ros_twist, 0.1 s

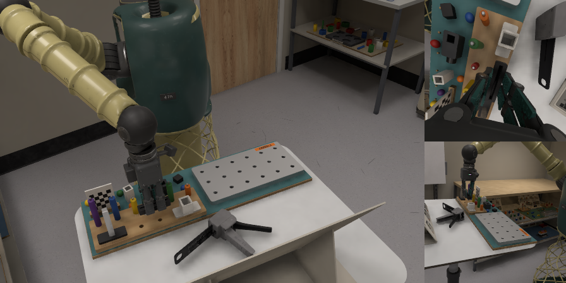R 793 -87 92, 1 1 -100, 98 22 1, 21. Camera 1524 -30 785, -80 11 -59, 18 98 -6

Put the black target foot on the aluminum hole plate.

twist: {linear: {x: -0.058, y: 0.207, z: 0.045}, angular: {x: 0.00, y: 0.00, z: 0.00}}
gripper: {position: 0.009}
